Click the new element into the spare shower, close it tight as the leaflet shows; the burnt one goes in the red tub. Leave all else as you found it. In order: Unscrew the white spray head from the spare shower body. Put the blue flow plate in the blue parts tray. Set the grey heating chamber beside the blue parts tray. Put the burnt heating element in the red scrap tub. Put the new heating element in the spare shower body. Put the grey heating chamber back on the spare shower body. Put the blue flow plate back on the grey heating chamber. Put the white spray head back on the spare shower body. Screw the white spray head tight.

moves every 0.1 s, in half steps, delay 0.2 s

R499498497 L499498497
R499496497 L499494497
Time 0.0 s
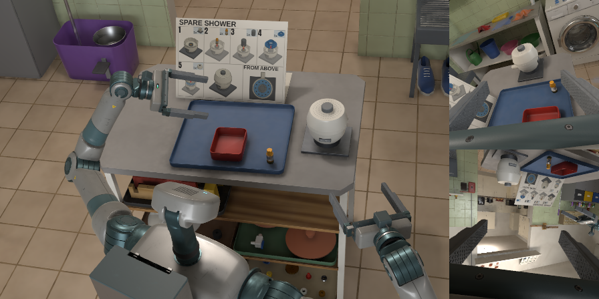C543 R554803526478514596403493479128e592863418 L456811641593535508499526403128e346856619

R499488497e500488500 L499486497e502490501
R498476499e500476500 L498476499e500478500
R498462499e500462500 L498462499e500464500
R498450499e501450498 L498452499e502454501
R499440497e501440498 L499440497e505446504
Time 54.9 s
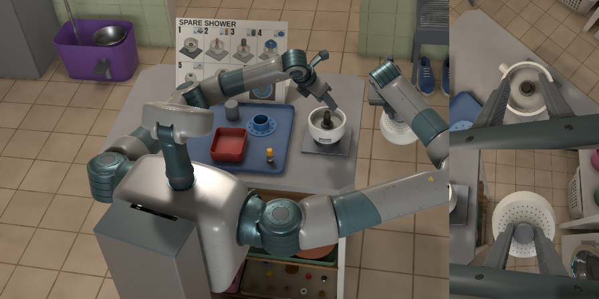C543 R600821612529588538592485464037e609779508 L551837652540587529559500419045e443804632

L496552498
L498534499
hold
hold
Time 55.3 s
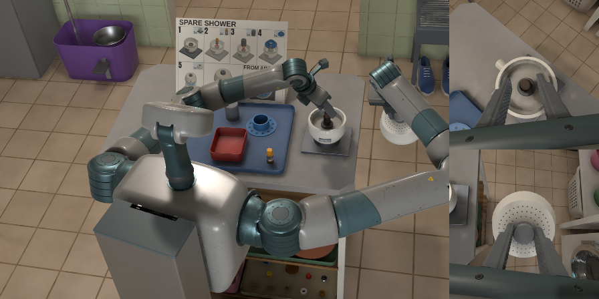C543 R600821612529588538592485464037e609780508 L551846652540587529559500419045e442809631

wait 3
L496496498
hold
hold
L496496498500500500460
L496498498500500500460
L496498498500500500470
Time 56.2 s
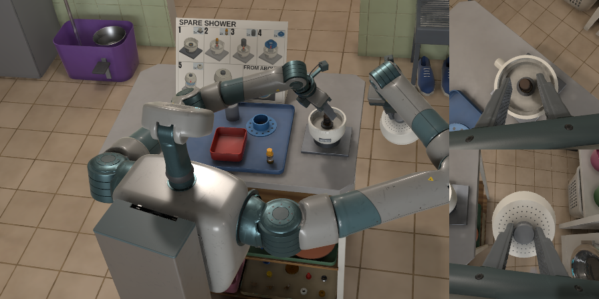C543 R600821612529588538592485464037e609780508 L551848652540587529559500419045e442810631

L496498500
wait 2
L496488500
L496478500
L496458500
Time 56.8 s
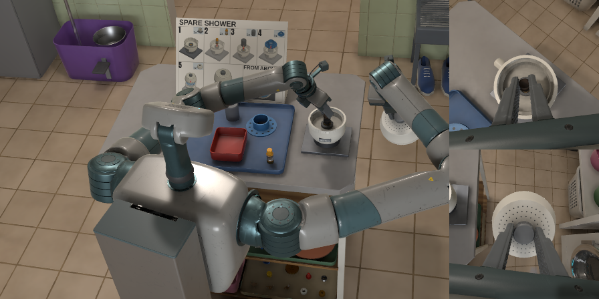C543 R600821612529588538592485464037e609780508 L551848651540587529559500419017e442810631

L492448499
L469438496500496500500
L440440495500494500500
L405460493500490500500
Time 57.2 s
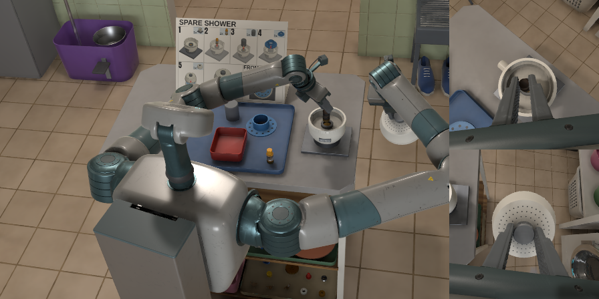C543 R600821612529588538592485464037e609779508 L550841652540587529559500419017e442807632

L384482493500488500500
L371500492499486502500
L367506493497484501500
L367508491497484501500
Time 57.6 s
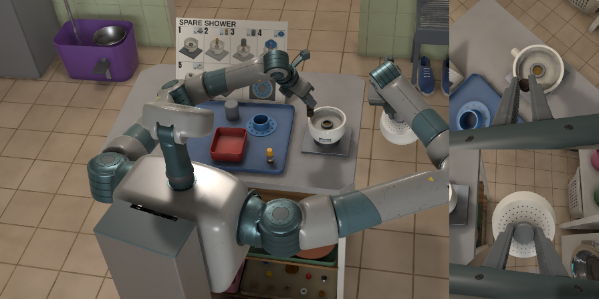C543 R600821612529588538592485464037e609780508 L535834651539586533564500423017e431806637

L366508490499484502500
L366508490499486502500
L365506492499486502500
L365508492497486501500e387500506
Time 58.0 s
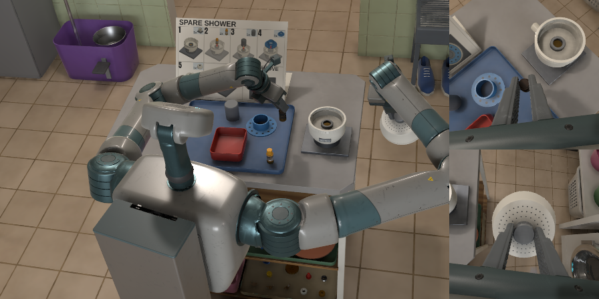C543 R600821612529588538592485464037e609780508 L512836650536586536571500430017e413810641

L367508493497484501500e384482504
L367510493499484502500
L367514491499484502500
L376530490497484501500
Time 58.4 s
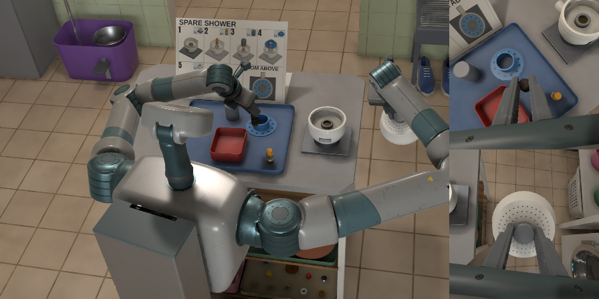C543 R600821612529588538592485464037e609780508 L488837649532586539577500436017e393810642

L391546492497484501500
L424558495499486502500
L458554498499488502500
L484536498
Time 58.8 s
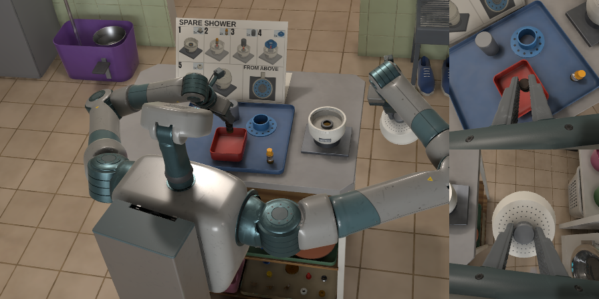C543 R600821612529588538592485464037e609780508 L468843647528587541583499444017e373812639

L494518498
hold
hold
hold
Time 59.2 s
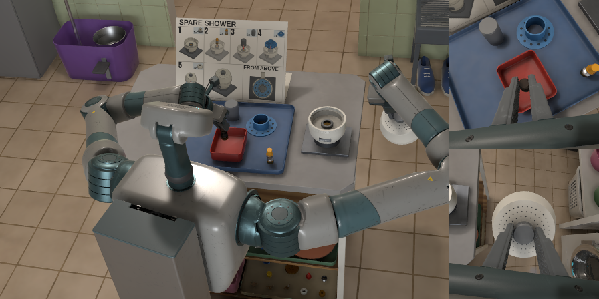C543 R600821612529588538592485464037e609780508 L465849647526587542585500448017e368816637

L505516513
L513536525
L513560525
L507570514
L501562503
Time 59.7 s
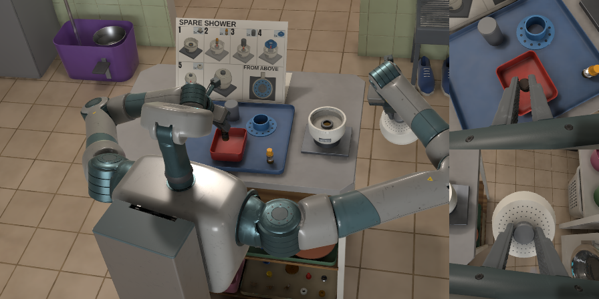C543 R600821612529588538592485464037e609780508 L466852649526587542585500448017e368817636

L498542499
L498522499e495508496
hold
hold
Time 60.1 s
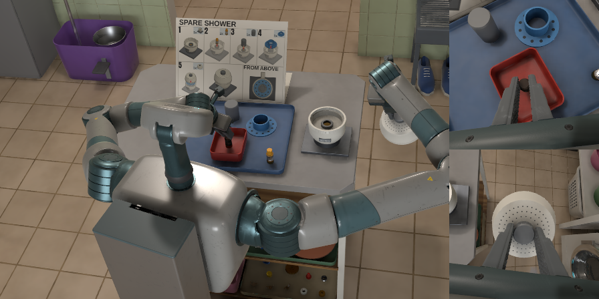C543 R600821612529588538592485464037e609780508 L467863651526587542585500448017e367823634

hold
L498498499500500500528
hold
hold
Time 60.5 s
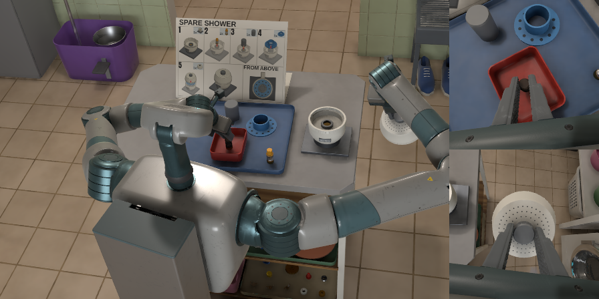C543 R600821612529588538592485464037e609780508 L467864651526587542585500447017e367823634

hold
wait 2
L499472497501504498500
L505446493501510498500
L531430478501518498500
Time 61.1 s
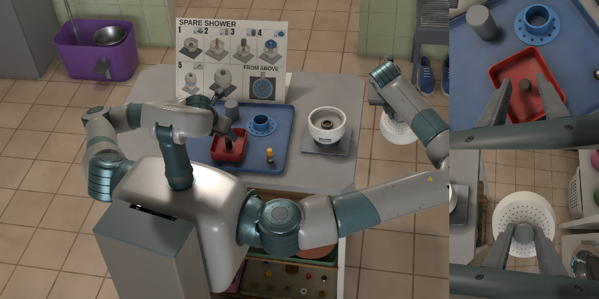C543 R600821612529588538592485464037e609780508 L467864651526587542585500447045e367823634

L562434459502524501500
L593460441502526501500
L610486433500524500500e609502519
L614506428500522500500
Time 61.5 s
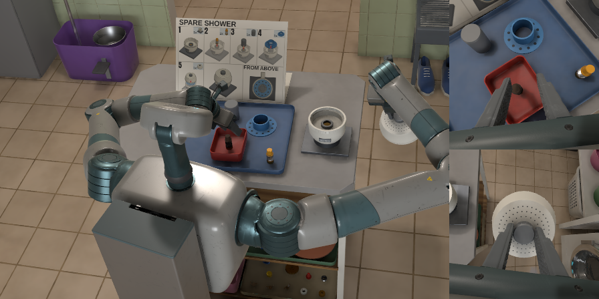C543 R600821612529588538592485464037e609780508 L474853647531586539579500438045e371819637

L609512430501520498500
L592510440501518498500
L568506455501514498500
L539502473
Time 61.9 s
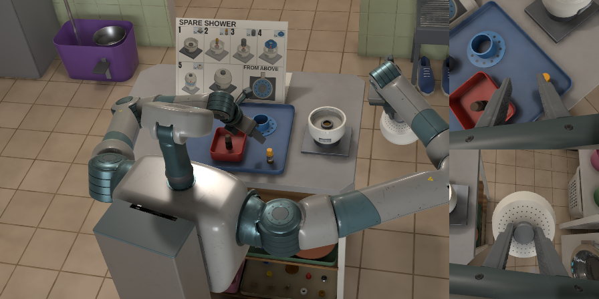C543 R600821612529588538592485464037e609780508 L494854635536586535570500428045e391820639

hold
hold
hold
hold
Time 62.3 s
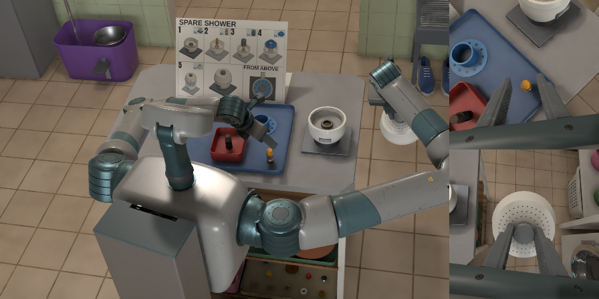C543 R600821612529588538592485464037e609780508 L501855630538586534566500425045e400821638

L500520500
L501542503
L501556503
L499552502
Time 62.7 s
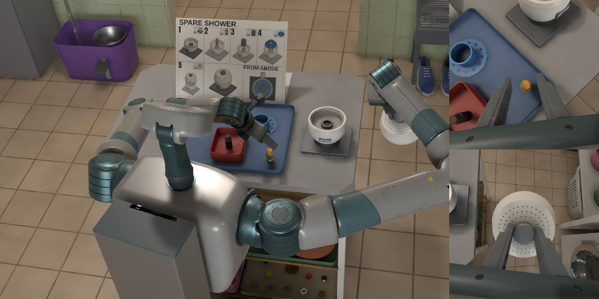C543 R600821612529588538592485464037e609780508 L501857630538586534566500425045e400822638

L498534499
hold
hold
hold
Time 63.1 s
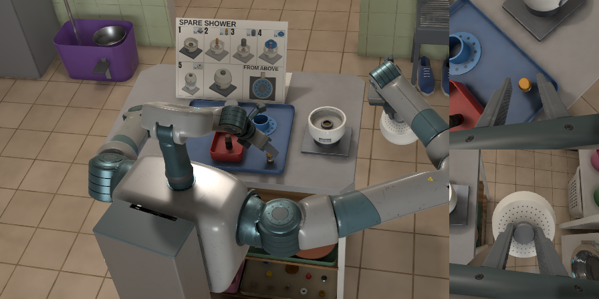C543 R600821612529588538592485464037e609780508 L501865631538586534566500425045e399828636

L498498499500500500460
L498498499500500500460
L498498499500500500473
hold
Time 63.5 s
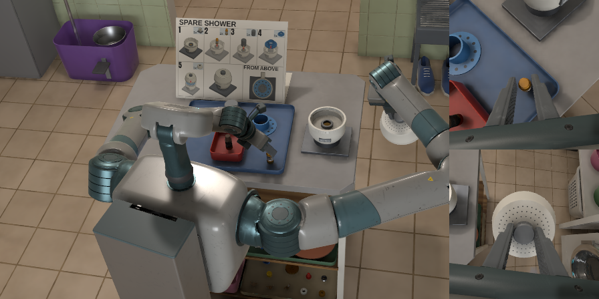C543 R600821612529588538592485464037e609780508 L501866631538586534566500425017e398828636

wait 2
L498474499
L498446499500502500500
L498410499e515442521
L503388499500504500500
L518378508500504500500
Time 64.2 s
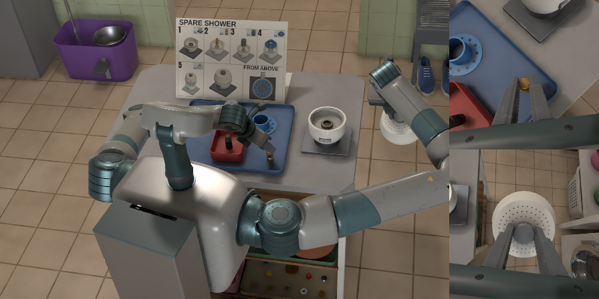C543 R600821612529588538592485464037e609780508 L501862631538586534566500425017e399826637

L539384516500506500500
L568412528500506500500
L594440539
L611468546501504498500
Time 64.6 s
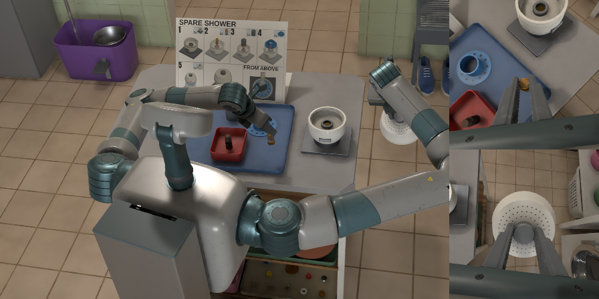C543 R600821612529588538592485464037e609780508 L505842632539586533564500423017e405813641

L618482549501504498500
L620490549501504498500
L620492549502504496500
L618494549503504497500
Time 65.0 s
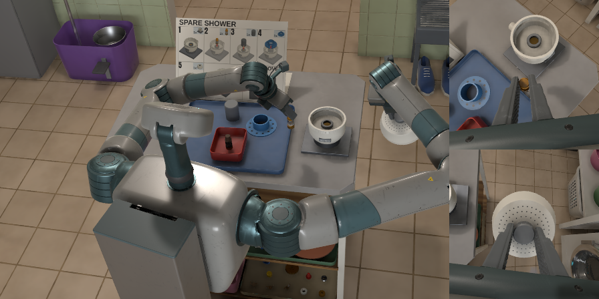C543 R600821612529588538592485464037e609780508 L523834640539587531562500421016e420806640

L609500545503504497500
L581518533
L549532522
L520528510
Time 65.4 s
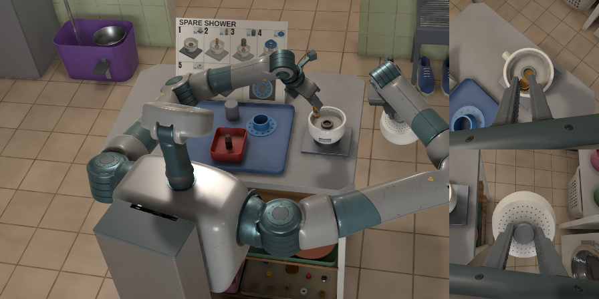C543 R600821612529588538592485464037e609780508 L544834648540587529560500420016e437801635

hold
L498504499
hold
L498500499
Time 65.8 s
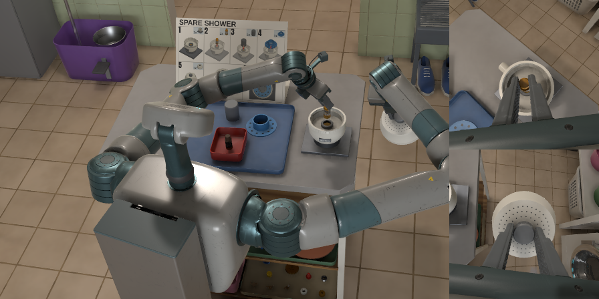C543 R600821612529588538592485464037e609780508 L551838651541586530559500420016e441803633

L498500499
L498514499
L496530498500502500500
L496536498
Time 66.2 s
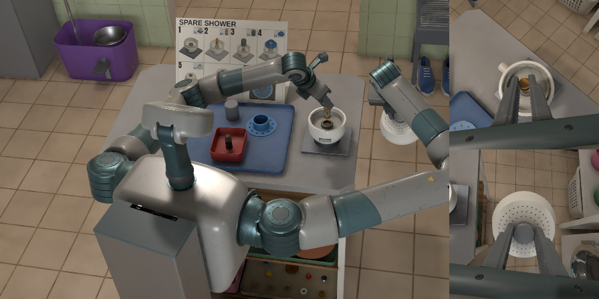C543 R600821612529588538592485464037e609780508 L551839651541586530559500420016e441803633

L496532498
L498524499
L498520499
L498516499
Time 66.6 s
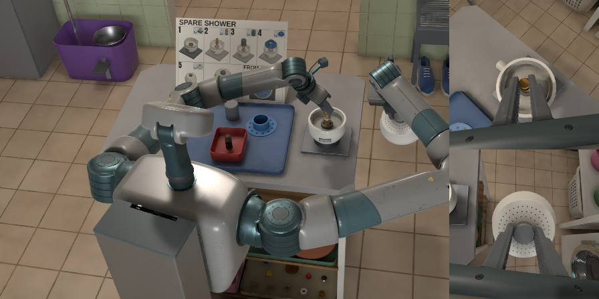C543 R600821612529588538592485464037e609780508 L551844651541586530559500419016e441806633

L496516498
L496516498
L496520498
hold
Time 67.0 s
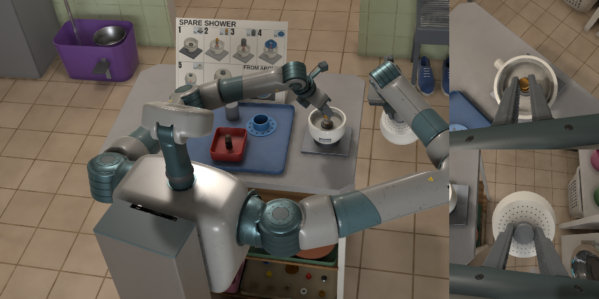C543 R600821612529588538592485464037e609780508 L551847651541586530559500419016e440808632

hold
L498520499
hold
hold
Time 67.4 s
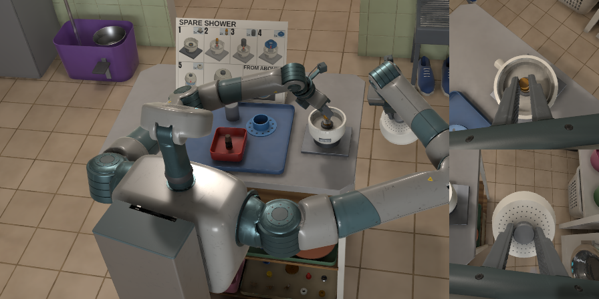C543 R600821612529588538592485464037e609780508 L551848651542585531559500419016e440809632

L498508499
L498498499
L498494499
L498490499
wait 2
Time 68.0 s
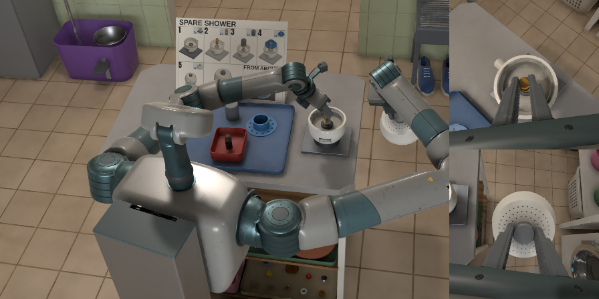C543 R600821612529588538592485464037e609780508 L551848651541586530559500419016e440808632

hold
hold
L498494499501500498529
L498498499
hold
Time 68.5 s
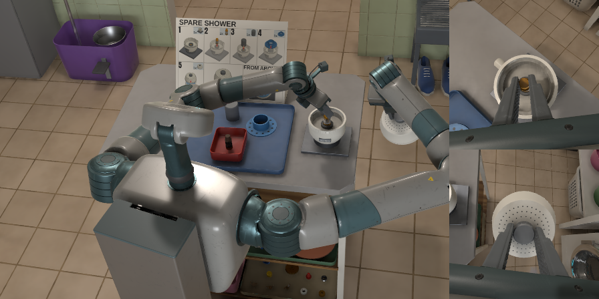C543 R600821612529588538592485464037e609780508 L551848651540587530559500419016e441808632

hold
hold
hold
hold
